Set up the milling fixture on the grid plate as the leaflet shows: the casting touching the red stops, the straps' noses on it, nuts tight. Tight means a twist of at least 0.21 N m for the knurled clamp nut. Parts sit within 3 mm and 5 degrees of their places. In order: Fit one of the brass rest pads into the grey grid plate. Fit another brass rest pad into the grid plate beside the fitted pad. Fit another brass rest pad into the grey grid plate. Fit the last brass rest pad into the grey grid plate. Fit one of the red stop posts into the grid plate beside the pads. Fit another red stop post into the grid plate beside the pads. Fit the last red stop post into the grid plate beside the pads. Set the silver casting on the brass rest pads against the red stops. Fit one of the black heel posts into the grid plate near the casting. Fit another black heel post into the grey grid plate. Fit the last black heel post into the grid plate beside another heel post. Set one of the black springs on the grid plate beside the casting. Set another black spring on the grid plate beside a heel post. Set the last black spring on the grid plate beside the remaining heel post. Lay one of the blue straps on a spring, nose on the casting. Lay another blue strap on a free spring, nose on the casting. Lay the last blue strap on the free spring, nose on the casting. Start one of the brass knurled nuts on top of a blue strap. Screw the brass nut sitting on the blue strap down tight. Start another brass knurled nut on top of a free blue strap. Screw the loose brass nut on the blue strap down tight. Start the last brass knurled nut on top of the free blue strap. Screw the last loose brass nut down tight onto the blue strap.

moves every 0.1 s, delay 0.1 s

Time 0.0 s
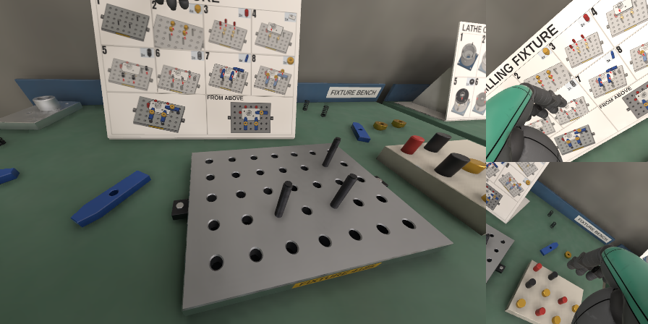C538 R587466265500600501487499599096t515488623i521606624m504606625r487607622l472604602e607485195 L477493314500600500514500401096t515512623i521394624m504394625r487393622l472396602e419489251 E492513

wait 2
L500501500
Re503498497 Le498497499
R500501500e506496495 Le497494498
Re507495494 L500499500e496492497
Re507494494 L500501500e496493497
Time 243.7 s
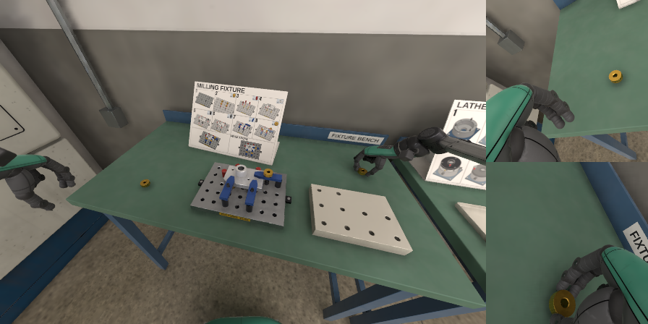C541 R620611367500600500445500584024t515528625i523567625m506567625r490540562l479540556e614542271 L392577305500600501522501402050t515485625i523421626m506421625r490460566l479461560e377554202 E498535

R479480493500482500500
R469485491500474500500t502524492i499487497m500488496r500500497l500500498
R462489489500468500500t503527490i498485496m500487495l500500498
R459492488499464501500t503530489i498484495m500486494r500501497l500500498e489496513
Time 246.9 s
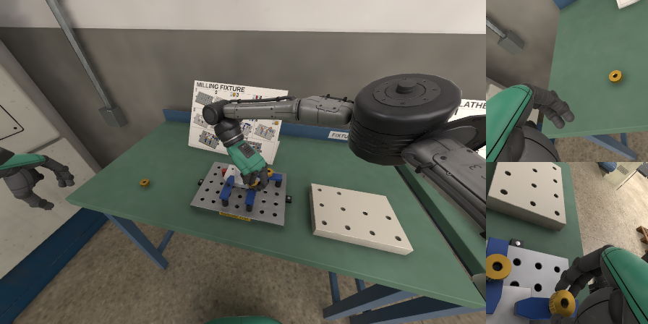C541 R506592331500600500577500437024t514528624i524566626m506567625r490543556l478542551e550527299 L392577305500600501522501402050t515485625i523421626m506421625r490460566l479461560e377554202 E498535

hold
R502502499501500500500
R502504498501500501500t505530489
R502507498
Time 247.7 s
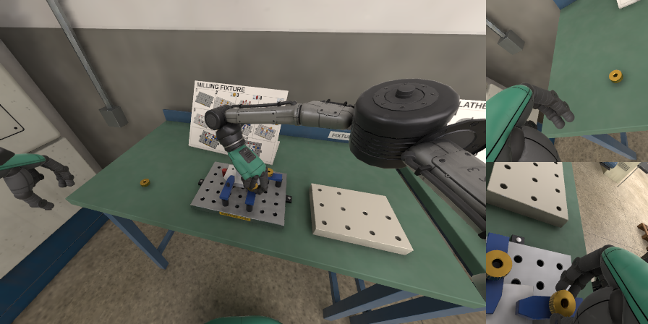C541 R506596330499600501576501435023t515528625i524566625m506567625r490543556l478542551e552529300 L392577305500600501522501402050t515485625i523421626m506421625r490460566l479461560e377554203 E498535

R501501501500515500500
R501501501501525500500e506504500
R501501500501535500500
R501501500500545500500e517506500
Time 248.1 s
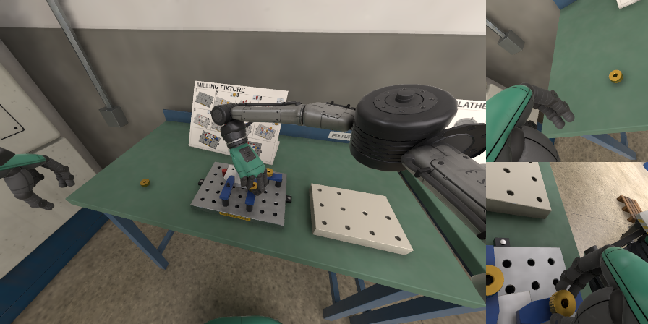C541 R507596331499600502548502413023t515528625i524566625m506566625r490543556l478542551e554531300 L392577305500600501522501402050t515485625i523421626m506421625r490460566l479461560e377554203 E498535

R501501501500552500500
R501501501500555500500e536503497
R501501500500556501500
R501501500500556500500e548496490
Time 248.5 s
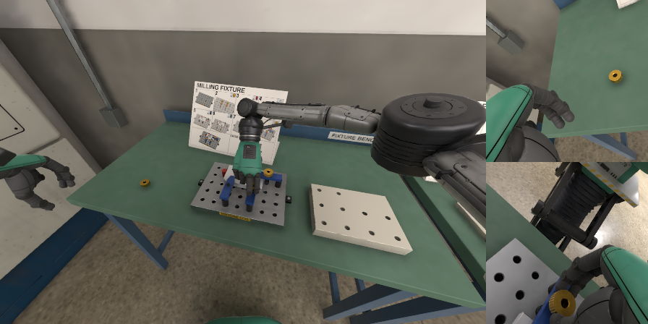C541 R507596331501600502472502404023t515528625i524566625m506566625r490543556l478542551e568532299 L392577305500600501522501402050t515485625i523421626m506421625r490460566l479461560e377554203 E498535

R502501500500556500500
R502502500501556500500e549492482
R502502500501556500500
R502502500500556501500e540484477
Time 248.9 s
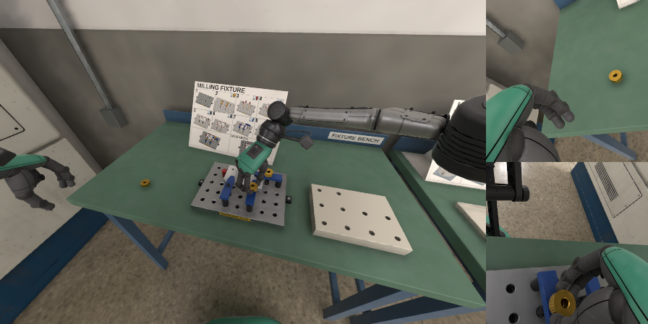C541 R507596331503600501410503456023t515528625i524566625m506567625r490543556l478542551e588529293 L392577305500600501522501402050t515485625i523421626m506421625r490460566l479461560e377554203 E498535

R502502500500555501500
R502502500500549500500e515467482
R501502500500542500500
R501502500501537500500e482447490
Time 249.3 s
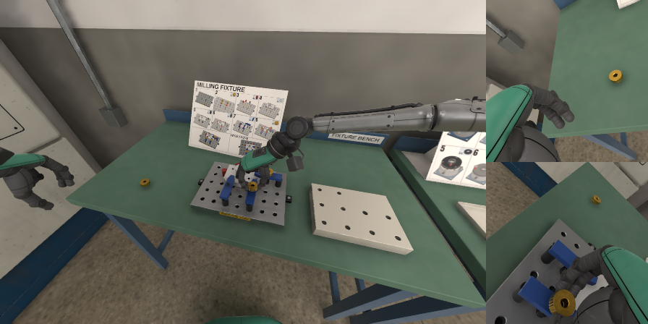C541 R507595330502600499404502527023t516528625i524566625m506566625r490543556l478542551e595515285 L392576305500600501522501402050t515485625i523421626m506421625r490460566l479461560e377554203 E498535

R502502500501530500500
R503501501500524499500
R503501500499521499500e469466494
R503502500500520499500t502530489i497484495m500486495e485485497
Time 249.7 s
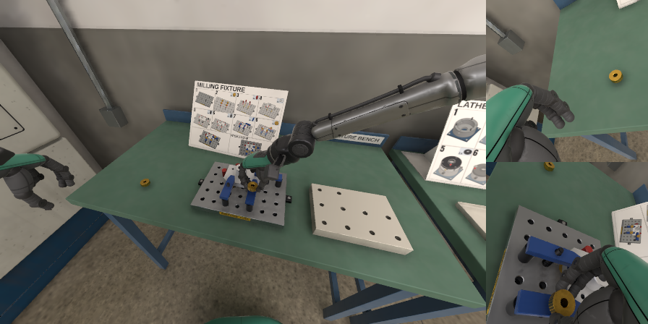C541 R507595330501600499421501561023t516528625i524566625m506566625r490543556l478542551e583495282 L392577305500600501522501402050t515485625i523421626m506421625r490460566l479461560e377554203 E498535

R503502500500520499500e500501501
R502502499500527499500e513519507
R501502500500540499500e517534514
R502502500500550499500e505539520
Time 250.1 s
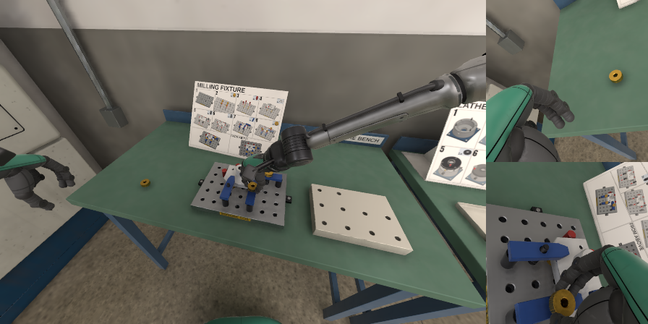C541 R506596330501600498453502588023t515528625i524566625m507567625r490543556l478542551e586502284 L392577305500600501522501402050t515485625i523421626m506421625r490460566l479461560e377554203 E498535

R502501500500555499500
R502501501501556499500
R502501501501556499500e456505518
R502501501500556499500
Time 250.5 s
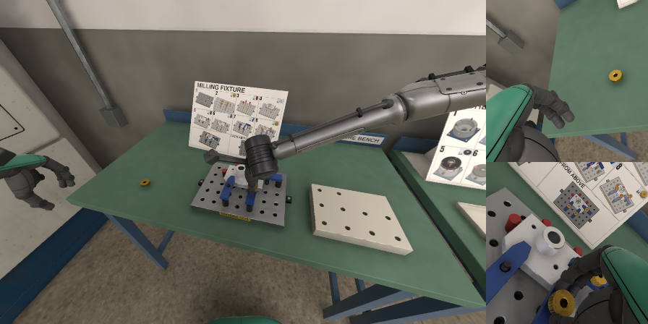C541 R506596330498600499532502595024t515527625i524566625m507566625r490543556l478542551e575509292 L392577305500600501522501402050t515485625i523421626m506421625r490460566l479461560e377554203 E498535

R502501501500556499500e457510513
R502501501500555499500
R501500501500555499500
R501500501499551499500e472515506
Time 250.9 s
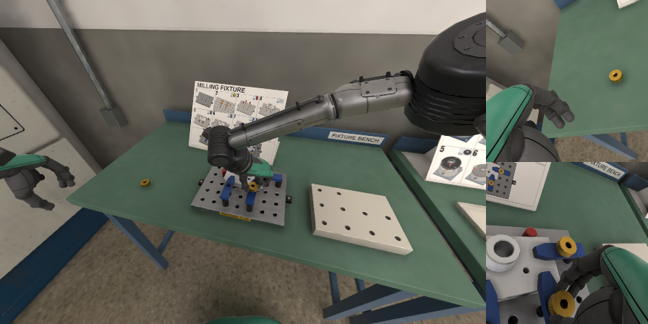C541 R506596330498600500592502540024t515527625i524565625m507566625r490543556l478542551e559515297 L392577305500600501522501402050t515485625i523421626m506421625r490460566l479461560e377554203 E498535

R502500501499541499500e478507502
R502500500500527499500
R501500500500513500500
R501500500500504500500
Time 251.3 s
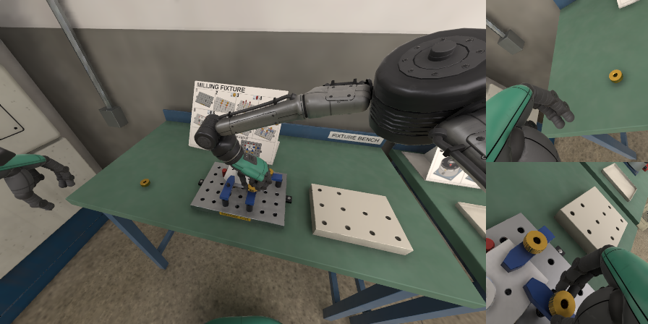C541 R506596330499600500600501499023t514527625i524565625m507566625r490543556l478542551e552517298 L392577305500600501522501402050t515485625i523421626m506421625r490460566l479461560e377554203 E498535

hold
Rt506531488
R501500500500499500500t503518495i498492498m499492497
R501500500500498500500t500502500i500499500m500499500
R501500500500495500500t500499500i500501500m500501500
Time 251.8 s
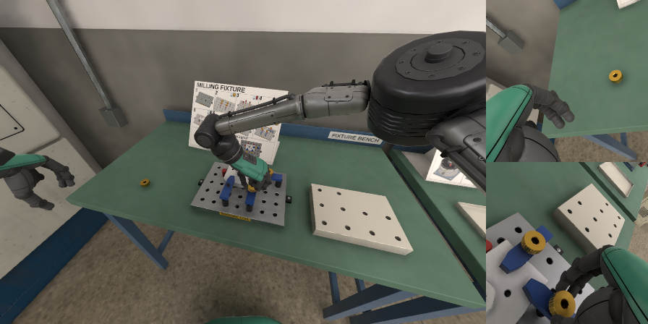C541 R506596330499600500600501498024t514527625i524565626m507566626r490543556l478542551e552517298 L392577305500600501522501402050t515485625i523421626m506421625r490460566l479461560e377554203 E498535

R501500500500489500500t500499500i500502500m501502500
R501501499500479500500t500499500i500502500m500502500
R501501499500467500500t499499500i500503500m500503500e513487496
R501500498500456500500t500494499i500507500m500507500r500499502l500499501
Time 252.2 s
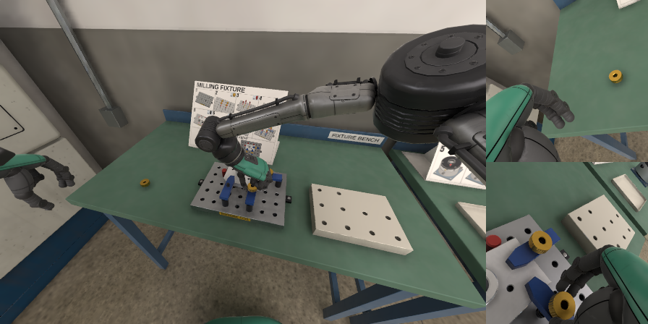C541 R506596330499600500597501522030t514523625i524567626m507568626r490543556l478542551e556514297 L392577305500600501522501402050t515485625i523421626m506421625r490460566l479461560e377554202 E498535

R501499498500448500500i500506500m500505500r500498506l501498505e536493495
R501499498499444501500t501496499r500498504l500498504
R502500499499444501500t501500500r500497504l501498504e546492488
R502500499500444501500t501502500r500498504l500499504
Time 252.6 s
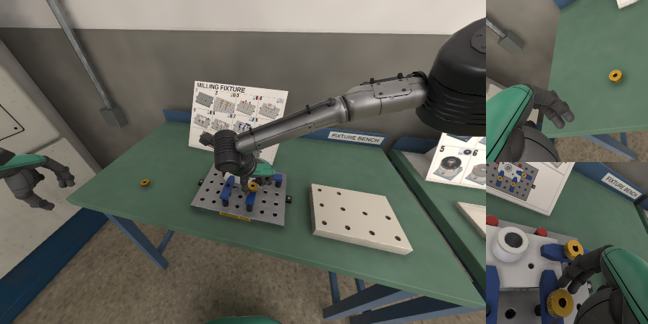C541 R507596330499600498553502585041t514518624i524574626m507574626r490541560l478540555e572511294 L392577305500600501522501402050t515485625i523421626m506421625r490460566l479461560e377554203 E498535

R501500498500443501500e548496481
R501500499500444501500
R501499500500446501500r500500502l501500502e540503480
R502499500500450501500
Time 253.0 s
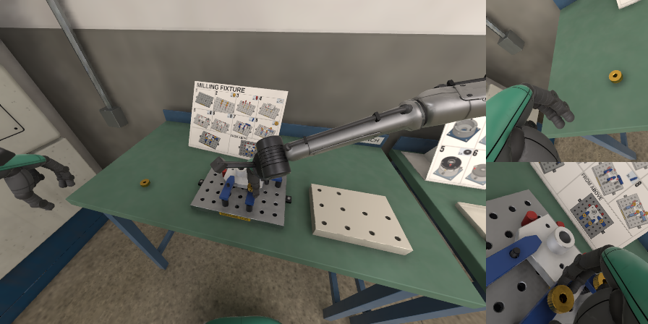C541 R507596329501600498481502598039t515520624i524574626m507574626r490539564l478539558e587510288 L392577305500600501522501402050t515485625i523421626m506421625r490460566l479461560e377554203 E498535

R502499501500459502500i499499500r500501501e516498488
R501499501499467502500i499498499r500501501
R500499501499470501500i499497499m499499499e508509498
R500499501500470501500i500496499e516529500
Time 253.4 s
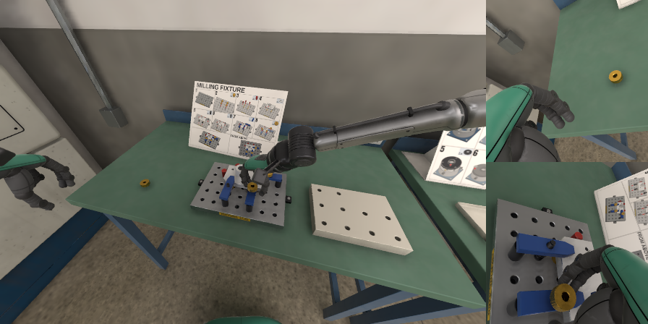C541 R508596329502600499423502563040t515520624i524575625m507574626r490540566l479539560e596512283 L392577305500600501522501402050t515485625i523421626m506421625r490460566l479461560e377554202 E498535

R501500501500469502500
R502500501500468501500i500498500m500499500
R501499501500466500500
R500500500499460500500i500498500
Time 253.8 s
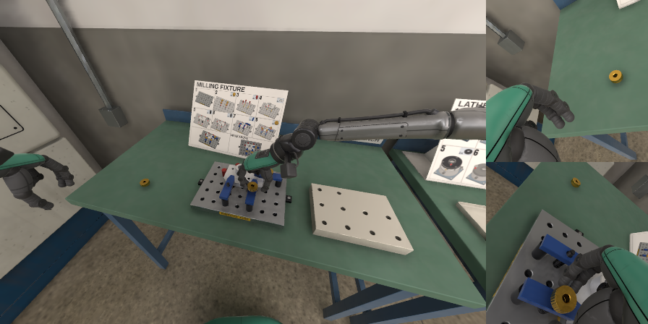C541 R508596330501600500402501522039t515520624i524574625m506574625r490540566l479539560e599525284 L392577305500600501522501402050t515485625i523421626m506421625r490460566l479461560e377554202 E498535

R500500500499452501500m501498500e479524518
R500500501500447501500
R500499502500444501500e458513524
R500500501500443500500i500501500m500498499
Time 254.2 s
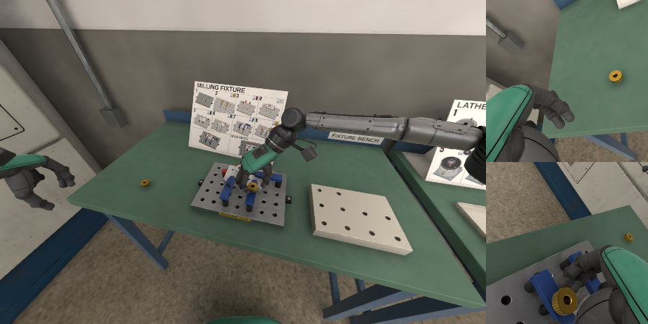C541 R508596330501600500412501452038t515520624i524572625m507574626r490540566l479539560e587534293 L392577305500600501522501402050t515485625i523421626m506421625r490460566l479461560e377554203 E498535

R499499501500443500500m500498499e448505520
R499500501500443500500m500498499
R499499501500442499500m500499500e447498511
R499499500500442499500m500501500
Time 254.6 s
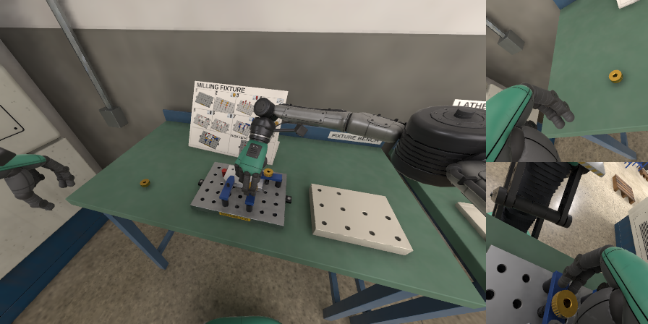C541 R508596330498600500479500402038t515520624i524573625m507572625r490540566l479539560e565536300 L392577305500600501522501402050t515485625i523421626m506421625r490460566l479461560e377554202 E498535

R499499500501443499500e462493503
R500500500501451499500
R500499500501461498500
R501499501501476498500
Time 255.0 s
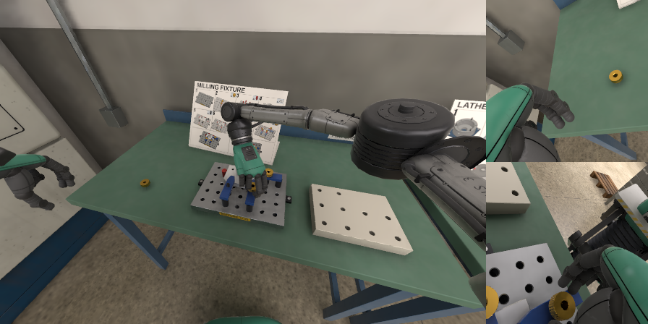C541 R507596330498600499548500412038t515520624i524573625m507573625r490540566l479539560e555534300 L392577305500600501522501402050t515485625i523421626m506421625r490460566l479461560e377554203 E498535

R500499501501490499500
R501500501
hold
Rt500501500i500499500
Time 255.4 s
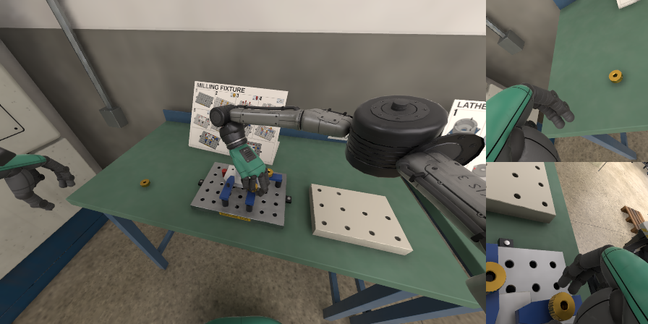C541 R507596330500600499566500425038t515520624i524573625m507573625r490540566l479539560e553533300 L392577305500600501522501402050t515485625i523421626m506421625r490460566l479461560e377554203 E498535

R499500500501502500500t500505500i500495500m500496500
R499500500500503500500
R499500499500504500500t500505500i500495500m500496500e499497500
R500500499500505500500t500504500i500495500m500496500
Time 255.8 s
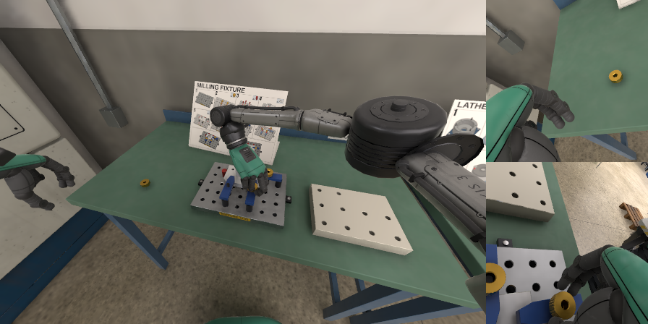C541 R507596330500600500563500422030t515524624i524568625m507569625r490540566l479539560e553533300 L392577305500600501522501402050t515485625i523421626m506421625r490460566l479461560e377554203 E498535

R500499500500512500500t500499500i500495500m500496500
R500499500500521500500i500495500m500496501
R500500500501534500500t501504499i500499500m500499500
R500501500501547500500t501515497i499494498m499495498r500500498l500500498e525506499
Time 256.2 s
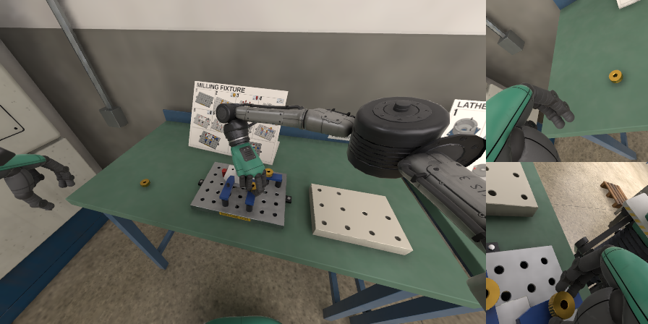C541 R507596330500600500543500410028t515523625i524565626m507568626r490540566l479539560e554534300 L392577305500600501522501402050t515485625i523421626m506421625r490460566l479461560e377554203 E498535

R499501500500553500500t502525492i498490496m499490495r500500497l500500497
R499500500500554501500t503528490i497486495m499486494e541501495
R499500500500555501500t502526491r500500497l501500497
R499500500500555500500t502526491i497485495r500500497e550497486
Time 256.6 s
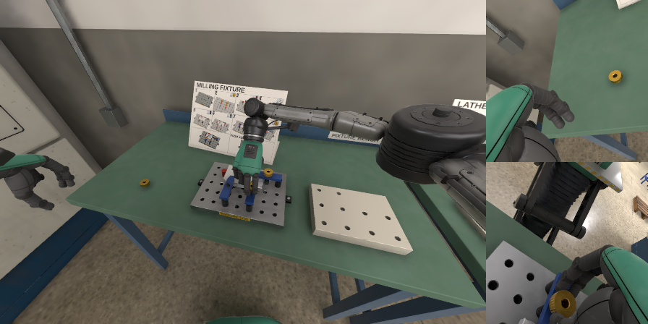C541 R507596330501600500466501406023t516528624i524565625m506567625r490540563l479539557e567536299 L392577305500600501522501402050t515485625i523421626m506421625r490460566l479461560e377554202 E498535

R499500500501555500500l501501498
R499500501501555500500t501526491r500500497l500500498e549491478
R499500501501555501500
R499501501501554501500r500500497l500500498e533479478
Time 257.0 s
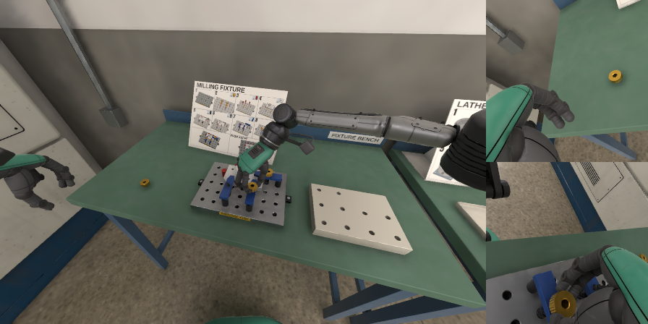C541 R507596330501600500408501462023t516528624i524565625m506567625r490540560l479539554e588533293 L392577305500600501522501402050t515485625i523421626m506421625r490460566l479461560e377554203 E498535

R500501502500548500500
R500501502500540500500e509468488
R500501502501535500500r499501499l500501499 Le500502501
R501501502501533500500
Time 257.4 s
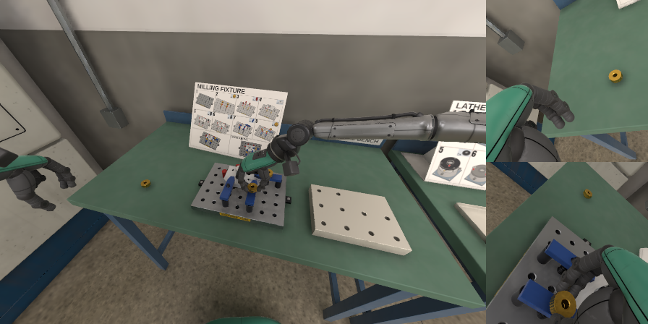C541 R506596331500600500406501533023t516527624i524565625m506567625r490540558l479540552e598520285 L392577305500600501522501402050t515485625i523421626m506421625r490460566l479461560e377554203 E498535

R501501502500531500500
R501501502500529499500t501527491i498486496r500501499l500501499e493487500
R501501502500529499500e501509503
R501501501500536499500e503523507
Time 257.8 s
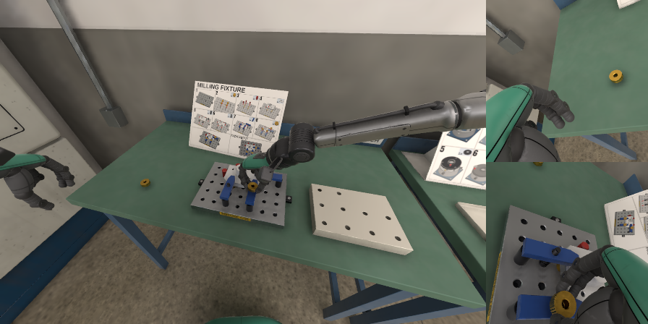C541 R506596330500600499426500567023t515527624i524564625m506567625r490541557l478541552e596512284 L392577305500600501522501402050t515485625i523421626m506421625r490460566l479461560e377555203 E498535

R502501502500547499500m500488496r500502499
R502501502501554499500
R502501502501556498500
R502501502501556498500e455501522
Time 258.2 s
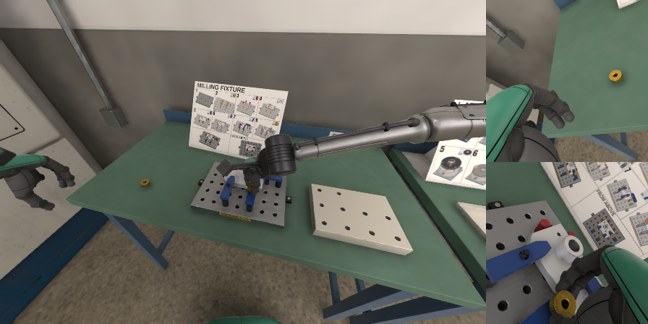C541 R506596330499600499486500599023t515528624i524565625m506567625r490543556l478541551e592519289 L392577305500600501522501402050t515485625i523421626m506421625r490460566l479461560e377554203 E498535

R502501502500555499500
R502501501500555499500e452502516
R502500501500556498500e454502512
R502500500500556498500
